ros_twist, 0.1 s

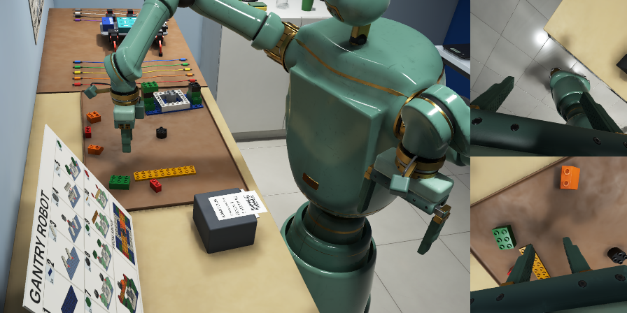R 544 -303 896, 0 1 -100, -48 -88 -1, 48. L 360 356 1058, 0 0 -100, 9 -100 0, 110. Base. Camera 943 635 1563, -52 -64 -57, -81 58 9

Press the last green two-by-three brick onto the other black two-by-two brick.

right_twist: {linear: {x: 0.132, y: 0.179, z: -0.043}, angular: {x: 0.00, y: 0.00, z: -0.18}}
right_gripper: {position: 0.048}
left_twist: {linear: {x: 0.000, y: 0.000, z: 0.000}, angular: {x: 0.00, y: 0.00, z: 0.00}}
left_gripper: {position: 0.110}
cmd_vel: {linear: {x: 0.000, y: 0.000}, angular: {z: 0.00}}
